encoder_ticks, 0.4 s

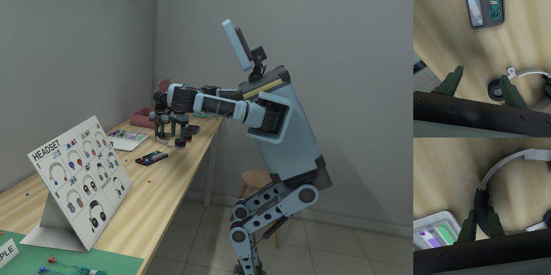R joints 112 19 -85 67 82 -88 -37, 628 -127 27, 1 1 -100, -99 10 -1, 21. L joints 130 18 -100 99 -83 82 127, 483 33 88, 0 0 -100, 74 -67 0, 70. Torso joints 344. Base. Camera 125 1550 586, 13 -94 -30, -98 -17 10
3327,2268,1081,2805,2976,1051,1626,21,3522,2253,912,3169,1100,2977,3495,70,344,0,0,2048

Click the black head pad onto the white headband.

3306,2260,1077,2784,2964,1070,1615,0,3520,2251,911,3163,1101,2977,3491,70,344,0,0,2048
